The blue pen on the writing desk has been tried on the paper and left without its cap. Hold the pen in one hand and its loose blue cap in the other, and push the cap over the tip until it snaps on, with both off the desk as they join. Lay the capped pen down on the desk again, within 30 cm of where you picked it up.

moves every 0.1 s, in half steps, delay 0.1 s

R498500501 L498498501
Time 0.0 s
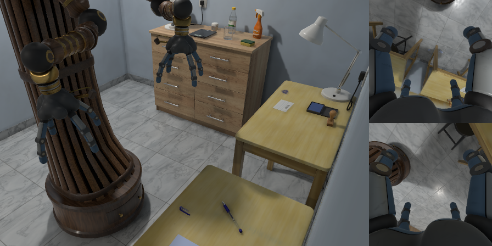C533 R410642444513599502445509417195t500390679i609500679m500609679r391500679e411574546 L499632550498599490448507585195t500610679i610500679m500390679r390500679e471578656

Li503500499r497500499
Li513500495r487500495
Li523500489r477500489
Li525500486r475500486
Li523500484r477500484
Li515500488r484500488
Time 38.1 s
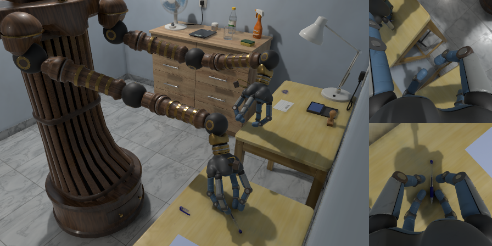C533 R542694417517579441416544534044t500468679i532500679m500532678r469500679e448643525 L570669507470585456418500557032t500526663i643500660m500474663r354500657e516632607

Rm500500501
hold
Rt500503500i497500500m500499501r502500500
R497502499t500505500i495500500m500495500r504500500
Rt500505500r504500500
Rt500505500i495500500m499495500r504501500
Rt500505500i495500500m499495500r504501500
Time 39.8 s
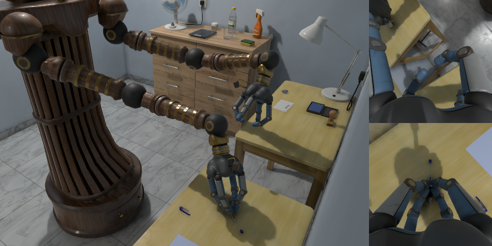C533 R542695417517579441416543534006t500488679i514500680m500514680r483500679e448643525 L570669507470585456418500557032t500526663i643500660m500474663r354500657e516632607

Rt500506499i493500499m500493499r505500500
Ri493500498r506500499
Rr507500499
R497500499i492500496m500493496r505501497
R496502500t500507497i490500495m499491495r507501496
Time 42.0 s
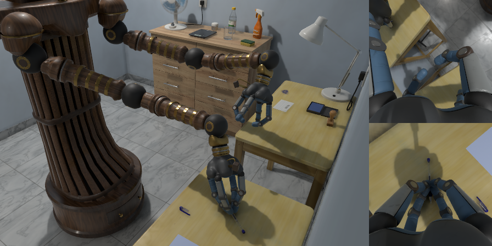C533 R542695417517578440417544534001t500490680i512499681m501511679r486498679e448644525 L570668507470585456418500557032t500526663i643500660m500474663r354500657e516632607

Rm496495497r505503497
R498506501
hold
R498504501t500504497m495495497
R498502501
hold
R498500501
Rr505503498
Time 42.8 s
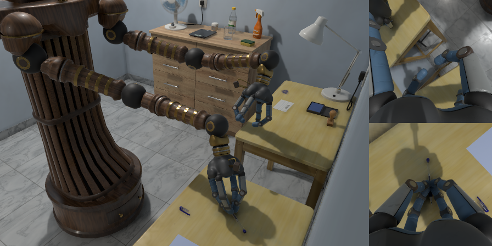C533 R542695417517579441416543534002t500490679i512499680m501511679r486498679e448643524 L570669507470585456418500557032t500526663i643500660m500474663r354500657e516632607

Ri494500497m495495497
hold
Rt500504498i494500496
Rm495495497
Rt500499499i499500498m495500498r502502498
Rt500492499i507500499m495508499r496502499
Rt500487500i512500500m495513500r492502500
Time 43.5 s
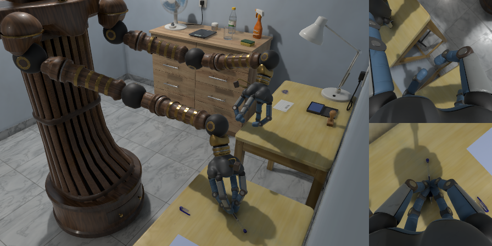C533 R543695417517579441416544534003t500489679i513500679m501512679r486499679e448643525 L570668507470585456418500557032t500526663i643500660m500474663r354500657e516632607

Rt500488500m495513500r492502500
Rt500493501i507500501m498511502r493502501
Rt500498500i502500500
Rt500501500m501505503
Ri499500500m501504503
Ri499500500m502503503
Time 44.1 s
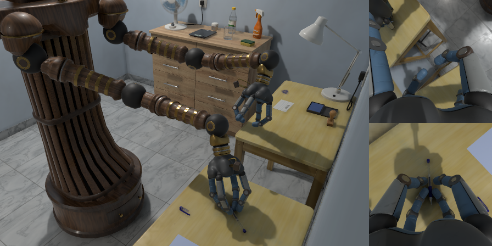C533 R543695418517579441416544533025t500477678i523500679m499522678r479500678e448643525 L570668507470585456418500557032t500526663i643500660m500474663r354500657e516632607

R496502500t500501500r498500501
Rm502502502
Ri499500499r499500501
Ri499500500m501502502
Rt500501501i498500500m501502502
R495502498t500502500i497500500m500498501r501500501
R495504498t500504501i495500500m499496500r504500501
Rt500503500i498500500m498498499r502501500
Rt500504498i495500497m498494497r504501498
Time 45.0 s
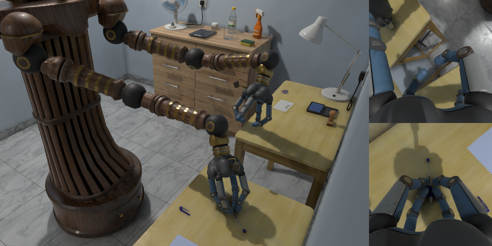C533 R543695418517579441416544534017t500481679i519500679m502518679r482499679e448643525 L570668507470585456418500557032t500526663i643500660m500474663r354500657e516632607

R497502499t500506497i491500496m498491496r507501496
hold
hold
hold
hold
L496498500
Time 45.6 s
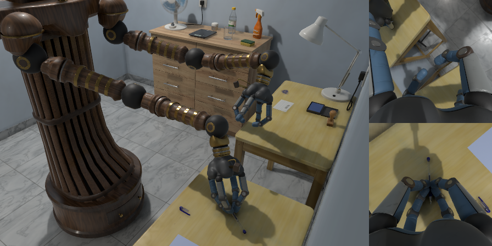C533 R543696418517579441416543534007t500487677i512500676m502514678r485497677e448644524 L570669507470585456418500557032t500526663i643500660m500474663r354500657e516632607

R496496500t500499501i501500501m498498499r502503500
R496494500
R496494500t500501500i499500499m498496498r504503498
R497492499t500498501i504500502m498503501r499502501
Rr499502501
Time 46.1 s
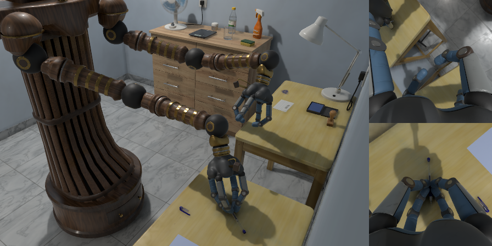C533 R543695418517579441416543533008t500486677i512500677m501514678r485498678e448644525 L570669507470585456418500557032t500526663i643500660m500474663r354500657e516632607

Rr499503501
Rr500502501
hold
hold
Rr500501500
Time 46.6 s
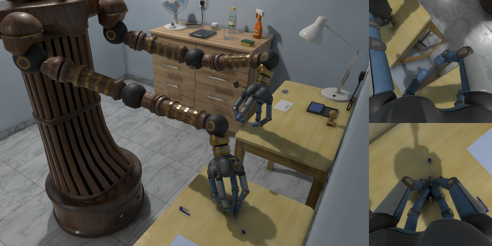C533 R543695417517579441416544533013t500484678i516500679m500517679r484500679e448643525 L570669507470585456418500557032t500526663i643500660m500474663r354500657e516632607

R495498503500494500500
R495498507500486500500
R494500514500478500500
R493498521500470500500e498516532
R493498526502466499500r500501499
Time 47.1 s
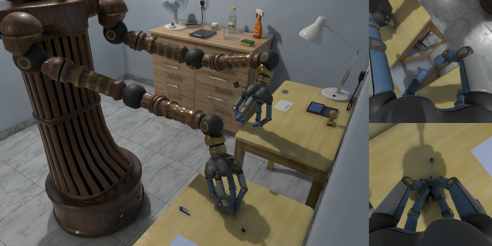C533 R542695420525579443413543522013t500484679i516500679m500517679r484500679e448646529 L570669507470585457418500557032t500526663i643500660m500474663r354500657e516632607

R493500526500464500500
R494500523500464500500m499499500
R493498521500464500500
R494498523500464500500
R492500524500464500500m499499500
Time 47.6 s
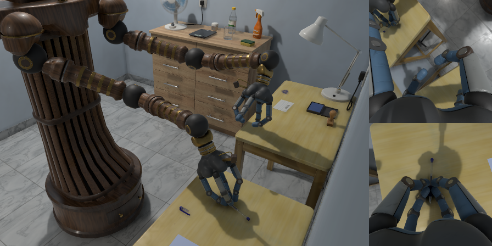C533 R542695427543579455410543491013t500484679i516500679m500517679r484500678e446651539 L570669507470585457418500557032t500526663i643500660m500474663r354500657e516632607

R494500523502464499500
R494498525502464499500
R494498523500464500500e500502491
R495500522500464500500r500500501
R496500524502464499500
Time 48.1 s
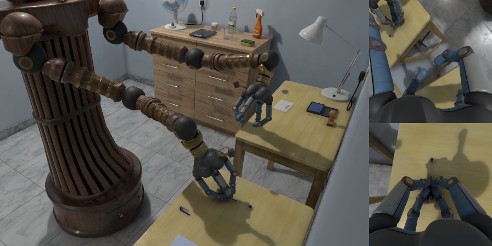C533 R541695435555578472419543460013t500484679i516500679m500516679r484500678e444655540 L570669507470585456418500557032t500526663i643500660m500474663r354500657e516632607

R494500523503466501500
R494500523501466502500
R495500522500464500500
R495500522502464499500
R496498524502464499500
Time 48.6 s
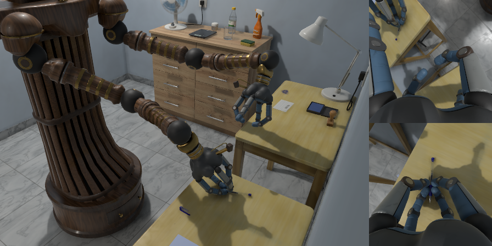C533 R541695442561579492437543435012t500484679i516500679m501515679r484500679e444656537 L570669507470585456418500557032t500526663i643500660m500474663r354500657e516632607

R495498522502464499500m497501500
R495500522503464501500
R496500524503464501500
R496498524502464499500m497502501r500500499
R496498524502464499500
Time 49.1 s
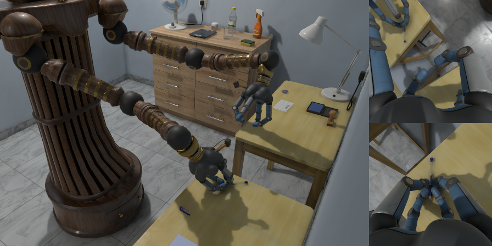C533 R540695450560579514462543418012t500484679i516500679m501515678r483500679e444655529 L570669507470585456418500557032t500526663i643500660m500474663r354500657e516632607

R495500522500464500500m497502501
R495500522500464500500
R496500524502464499500
R496500524503464501500
R499498525503464501500
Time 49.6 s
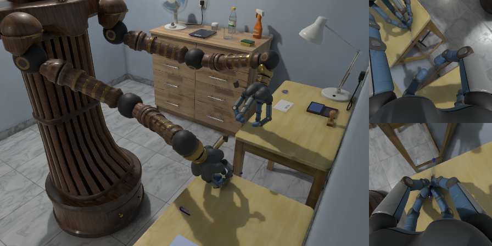C533 R539695457551579533493543410012t500484679i516500679m500516678r484500678e444653520 L570669507470585456418500557032t500526663i643500660m500474663r354500657e516632607

R499500525500464500500
R497500521500464500500
R496498520502468499500m498502501r500501501
R497498513502474499500
R496500506500482500500
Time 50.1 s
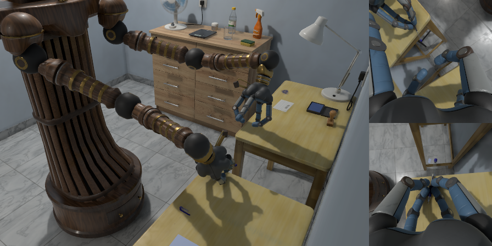C533 R539695463537579548522543412013t500484679i516500679m499516679r483500679e444647509 L570669507470585456418500557032t500526663i643500660m500474663r354500657e516632607

Rm499501501r501501500
hold
hold
hold
R495500504502492499500
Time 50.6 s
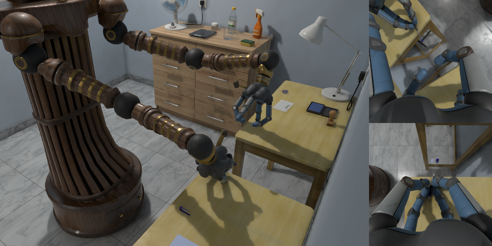C533 R539695464534579550527543414013t500484679i516500679m500517679r484500679e444645506 L570669507470585456418500557032t500526663i643500660m500474663r354500657e516632607

R494500505502482499500
R491500504500478500500
R488500503500480500500
R493498504500488500500
R495498503
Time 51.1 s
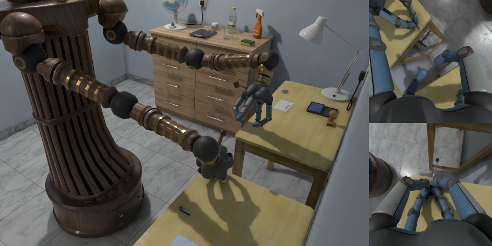C533 R537695465526579556541543420013t500484679i516500679m501517679r484500679e443640499 L570669507470585456418500557032t500526663i643500660m500474663r354500657e516632607

hold
Rr499501499
hold
R494500496
R493502495m497500500
hold
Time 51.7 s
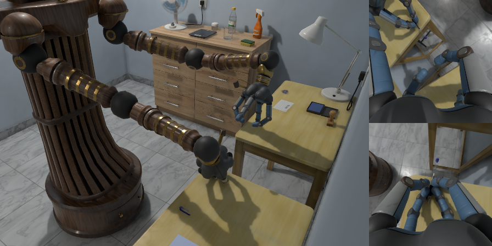C533 R537695465525579556541543420013t500484679i516500679m500517679r484500678e443639498 L570669507470585456418500557032t500526663i643500660m500474663r354500657e516632607

R495500498
Rr499502501
hold
hold
Rr499502501
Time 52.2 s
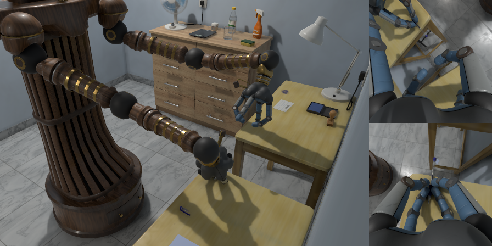C533 R537695464525579556541543420013t500484679i516500679m500516679r484499678e442639497 L570669507470585456418500557032t500526663i643500660m500474663r354500657e516632607

Rt500497500i503500500m497503500r496503501
R496496500t500492500i508500500m497510500r490503501
Rt500487500i513500500m497518500r482503501
R496494502t500483500i517500500m498525499r475502500
R495492503t500482500i519500500m499531499r470501500
R494494501t500484500i518500500m500532498r468501499
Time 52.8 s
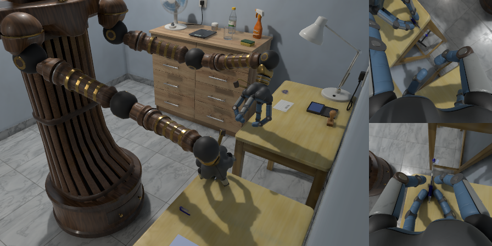C533 R537694464526579556541543420043t500468679i530500679m498531677r469501677e443639497 L570668507470585456418500557032t500526663i643500660m500474663r354500657e516632607

R496494500m500527500r473501500
R497492499m500521501r478501501
R495488498m500513502r485501502
R487464491m500507503r491501503 L488500488500498500500
R478438482m500501503r497501503e503472496 L476502474
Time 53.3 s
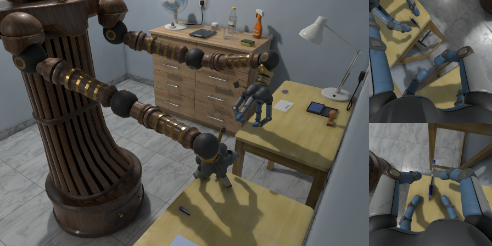C533 R536691464525579555541543420085t500455679i545500679m499560676r441501677e443638498 L570669506470585456417500556032t500526663i643500660m500474663r354500657e516632607

R464434468494510501500m500488503r511500502 L463506460
R454448460488518503500m501485501r516499500e508504530 L454510451500498500500
R446462453485524505500m501486500r515499500e516494541 L449516442
R437470444481532507500e517492552 L446520435500498500500
R427480438479540508500m500496500e507514546 L441526431
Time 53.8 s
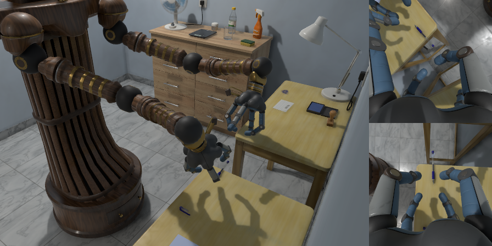C533 R525677452532584543527536411072t500455679i545500679m500547679r453500679e446637507 L559672493471585456417500555032t500526663i643500660m500474663r354500657e513636602

R423488433477542507500e497532535 L441534433498496501500
R424492431477542503500e493540526 L445544438
R424496432478542500500e491540522 L455554449499498498500
R424500432478542500500 L466556463499498498500
R427502433479542497500 L482542482
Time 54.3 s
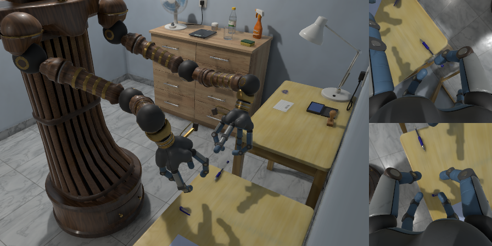C533 R505675433542590510487517402070t500455679i545500679m500545679r455500679e446646519 L545685476472585456415500553032t500526663i643500660m500474663r354500657e507643593

R427506433479544494500 L494526496498498501500
R430506439479544493500
R440506447480540492500
R457504463484532490500
R474504479488522493500
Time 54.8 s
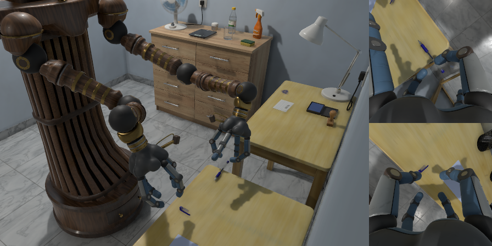C533 R487676415545586477451502413070t500455679i545500679m500545679r455500679e442658525 L544690475472584455415500552032t500526663i643500660m500474663r354500657e505647592

R489500492
R497500499497504499500
hold
R498498501
hold
hold
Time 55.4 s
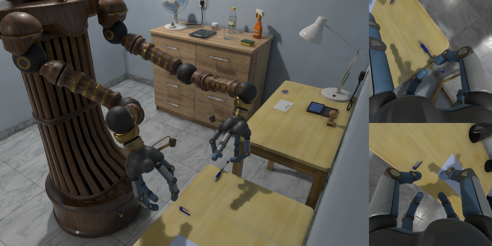C533 R485677413546584469444500417070t500455679i545500679m500545679r455500679e440662528 L544690475472585455415500552032t500526663i643500660m500474663r354500657e505647592

R501498502 L499498503
hold
hold
L498498501
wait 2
Rt500493502i510500503m500506502r489500503
Rt500475506i542500505m500525505r467500506
Rt500451505i575500495m500545504r423500494
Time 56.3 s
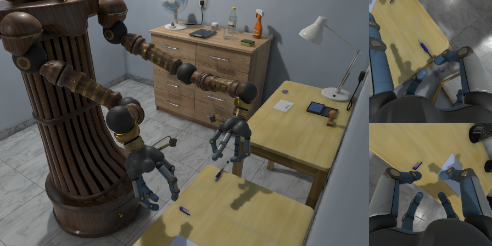C533 R486677413546584469445500417072t500454679i546500679m500546679r454500679e440661528 L545690475472584455415500552032t500526663i643500660m500474663r354500657e506647592

Rt500445499i583500481m500551500r416500481
Rt500462495i564500474m500544495r432500474
Rt500479495
Rt500491497i515500489r486500489
Rr495500495
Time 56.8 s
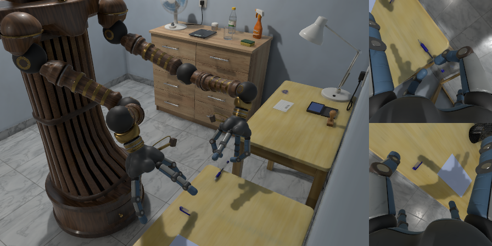C533 R486677413546584469445500417192t500394680i641500662m500606680r359500662e440661528 L545690475472585455415500552032t500526663i643500660m500474663r354500657e506647592

hold
Rt500505500m500499500 L498500501
Rt500514500m500493500 L497512499
Rm500488500 L496528495500498500500
Rt500510500m500489500 L495540494
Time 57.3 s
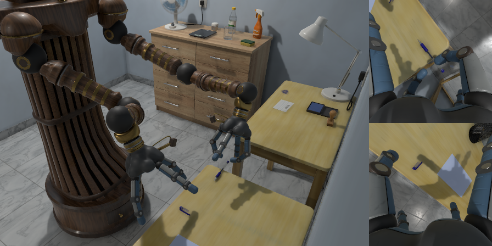C533 R486677413546584469445500417193t500395679i644500659m500607679r359500662e440661528 L545691475472585455415500552032t500526663i643500660m500474663r354500657e505647592

Rt500506500m500489500 L496546495
Rt500505500m500489500 L497536499
Rt500505500m500489500 L498522501
Rt500506500m500489500 L498508501
Rt500507500m500489500
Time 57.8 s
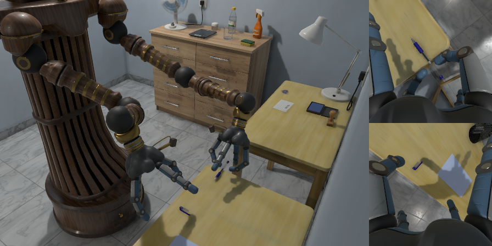C533 R486677413546584470445500417161t500408679i644500659m500589679r359500662e440661528 L544701473472584454414499552032t500526663i643500660m500474663r354500657e503651591

Rt500507500m500489500
Rt500507500m500489500
Rt500507500m500489500
Rt500508500m500488500 Lt500498500i503500497m500502500
Rt500508500m500488500 Lt500495500m500505500
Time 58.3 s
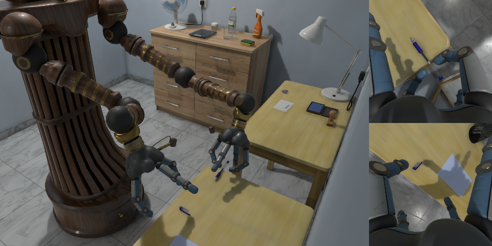C533 R486677413546584469445500417135t500419679i644500659m500573679r359500662e440661528 L544702473472584454414500552032t500526663i643500660m500474663r354500657e503651591

Rt500508500m500488500 Lt500495500
Rt500508500m500488500 Lt500495500i503500497m500505500
Rt500510500m500488500 Lt500495500m500505500
Rt500511500m500487500 Lt500495500m500505500
Rt500512500m500487496 Lt500495500m500505500
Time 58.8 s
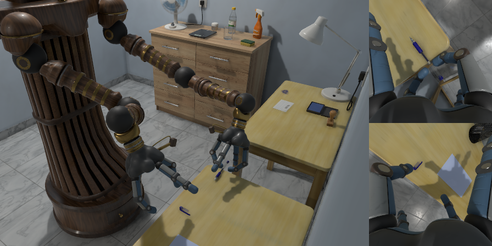C533 R486677413546584469445500417105t500431679i644500659m500556679r359500662e440661528 L544702473472584454414500552019t500519663i642500661m500480663r354500657e503651591

Rt500512500m500487491 Lt500495500m500505500
Rt500513500m500488488 Lt500495500m500505500
Rt500513498m500489487 Lt500495500m500505500
Rt500513493m500489492 Lt500499499m500501499
Rt500512489m500489496 Lt500498497i503500497m500504496r502500502
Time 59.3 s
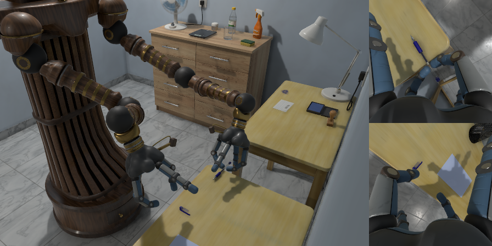C533 R486677413546584469445500417066t500450679i644500659m500536667r359500662e440661528 L544702473472584454414500552006t500512664i642500661m500486664r354500657e503651591

Rt500510488m500490499 Lt500496496i499500500m500507494r506500505
Rt500512490m500494499 Lt500494495i495500504m500509493r508500506
Rt500510494m500496499 Lt500495496i493500505r508500506
Rt500508497 Li494500504m500508495r508500506
Rt500505499 Li496500503r508500506
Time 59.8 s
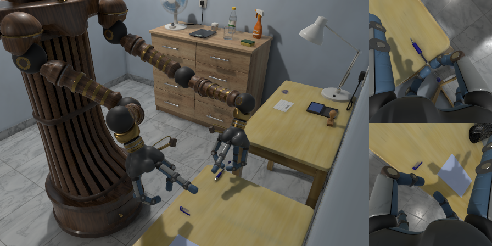C533 R486677413546584469445500417035t500469664i644500659m500524663r359500662e440661528 L544702473472584454414500552004t500512662i635500667m500488662r361500663e503651591

Rt500504500 Lr508500505
Rt500501500 Li502500499r508500505
Rt500498499i500500499m500497498r496500496 Lr508500505
Rt500501500i502500498m500499500r495500495 Lr508500505
Rt500503499i501500499m500497499r496500496 L498494501r508500505
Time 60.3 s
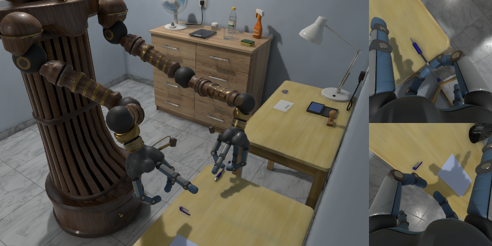C533 R486677413546584469445500417029t500474663i644500660m500523662r360500662e440661528 L544702473472584454414500552004t500512662i630500671m500488662r373500671e503651591

Rt500505498i498500501m500497498r500499500 L498488501i499500500r509500504
Rt500502500i505500496m500502501r492500493 L496482502
Ri505500496 L497474504e508482498
Rm500503502r492500493 L498466501i495500503r502500501
Rr498500498 L500472500i493500504
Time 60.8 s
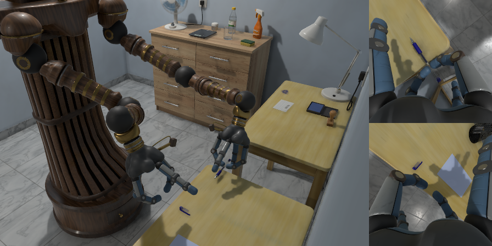C533 R486677413546584470445500417025t500477662i642500661m500522662r356500660e440662528 L544699473472585454414500552004t500512662i628500671m500488662r384500676e504650591

hold
hold
hold
Li498500501
R504500507e503496505 L496492502
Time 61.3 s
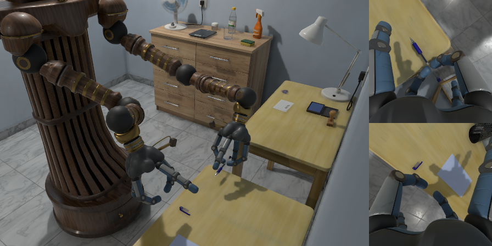C533 R486677413546584469445500417027t500477663i646500658m500523663r354500658e440662528 L544695473472585454414500552004t500512662i621500675m500488662r385500677e505648591

R513506522e503500519 L497478504
R527518540 L502460504
R537540553 L504438505
R535552549 L509422505
R519548531 L514418506
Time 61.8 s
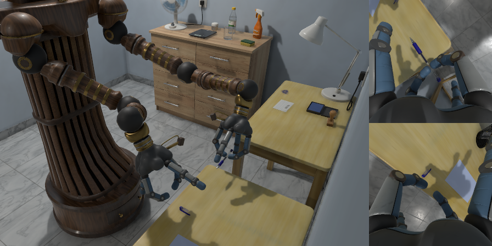C533 R493683422545584470445500417026t500477663i646500658m500523663r354500658e439664536 L546685474472584454414500551004t500512662i620500676m500488662r385500677e506645591

R505532511 L517422507
R498516501 L521428512
L523438511
L518456509
L510476506
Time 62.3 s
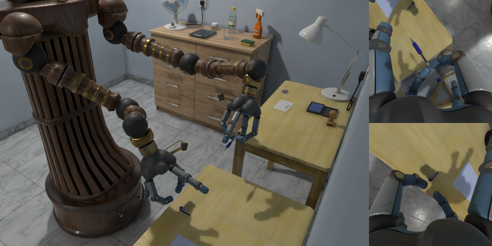C533 R495690425546584469444500417026t500477663i646500658m500523663r354500658e437669540 L552666476472584454414500552004t500512662i620500676m500488662r385500677e509633589

hold
hold
L498498501
hold
R502500499
R512508492500502500500
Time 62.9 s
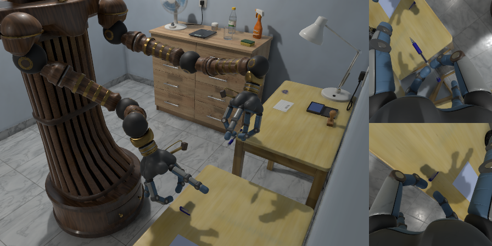C533 R495689425546584469445500417026t500477663i646500658m500523663r354500658e437669540 L553664477472584454414500552004t500512662i620500676m500488662r385500677e509630589

R522518485
R528526480500504500500
R528532480
R521532483500502500500
R513530489
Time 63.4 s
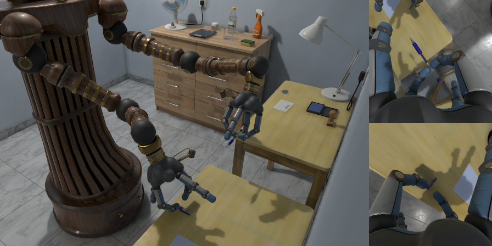C533 R501695420544584469443500418026t500477663i646500658m500523663r354500658e437668536 L553664477472584454414500552004t500512662i620500676m500488662r385500677e509630589

R506522495
R501512497499502498500
hold
hold
Rt500501500m500499500
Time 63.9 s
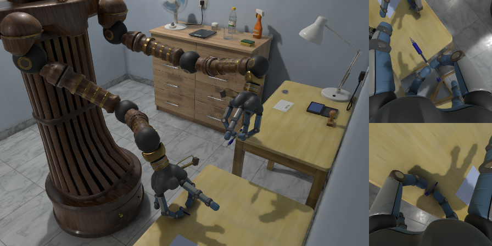C533 R503701419544584468442500419026t500477662i646500658m500523663r354500658e436669535 L553664477472584454414500552004t500512662i620500676m500488662r385500677e509630589

Rt500504500m500495500
hold
Rt500504501
Rt500504501m499495501
Rt500504501
Rt500504500m499495500
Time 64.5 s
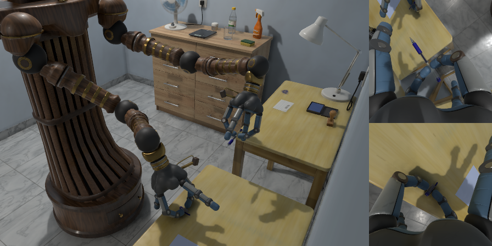C533 R503701419544584468442500419016t500482662i646500658m501518663r354500658e436669535 L553664477472584454414500552004t500512662i620500676m500488662r385500677e509630589

Rt500505500m499495500
Rt500505500m499495500
Rt500499500m499499499
Rt500501498i497500502m499496496r503500503
Rt500502497i493500506m499495495r507500506
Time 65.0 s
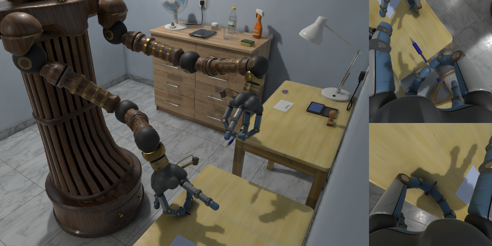C533 R503700419544584468442500419007t500487663i646500658m501513664r354500658e436669535 L553664477472584454414500552004t500512662i620500676m500488662r385500677e509630589

Ri492500506 Li498500500m502508495
Ri492500506m499495497r508500506
Ri492500506r508500506
Ri492500505r508500506 Li497500501m500507495
Ri492500505r508500505
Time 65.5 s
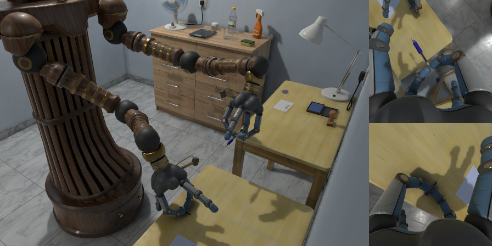C533 R503701419544584468442500419007t500486662i636500665m501513663r364500665e436669535 L553664477472584454414500552004t500512662i618500676m501488662r385500677e509630589

Ri492500505r507500504
R498494501i493500504r505500503
R498488501i493500504r506500503
R498482501t500502500m500496498
R498478501t500501500i501500500r501500500e509484496
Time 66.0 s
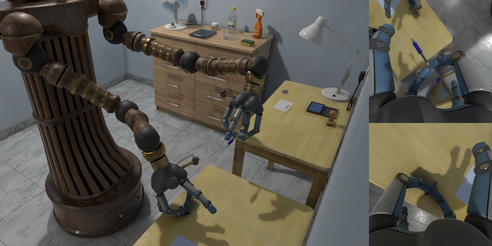C533 R503700419544584468442500419007t500487662i625500672m500513663r373500672e436669535 L553664477472584454414500552004t500512662i615500677m500488662r385500677e509630589

R497472499i505500497r496500498e511482495
R498470501i506500497r494500497e510484493
R498480501i505500497r495500497e505490493
R497490499e504494494
hold
